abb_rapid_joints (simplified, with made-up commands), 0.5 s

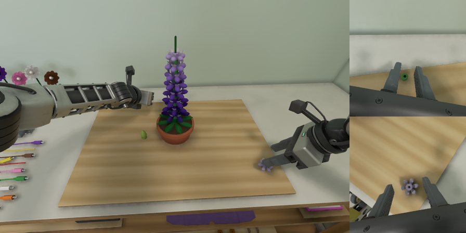R joints 93 101 -112 130 -98 49 -8, 341 -335 68, 38 28 -88, 60 -80 0, 57. L joints 85 3 -121 47 -116 15 51, 704 -15 54, 71 -38 -59, -47 -88 0, 27. Torso joints 340. Base. Head -11 42. Camera 122 -16 460, 73 -14 -67, -19 -98 0
T_ROB_R: MoveAbsJ [93.4,101.0,-111.6,129.8,-98.3,48.7,-8.4], v10, fine, tool0;
T_ROB_R: g_MoveTo 56.6;
T_ROB_L: MoveAbsJ [84.9,3.2,-120.9,47.2,-116.0,14.9,51.3], v10, fine, tool0;
T_ROB_L: g_MoveTo 26.9;
Set_torso [340.0];
Set_base [0.0,0.0,0.0];
Set_head [-11.1,42.0];

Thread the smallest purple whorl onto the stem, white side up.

T_ROB_L: MoveAbsJ [80.8,1.3,-120.9,42.0,-116.4,12.5,49.9], v60, fine, tool0;
Set_base [0.0,0.1,0.0];
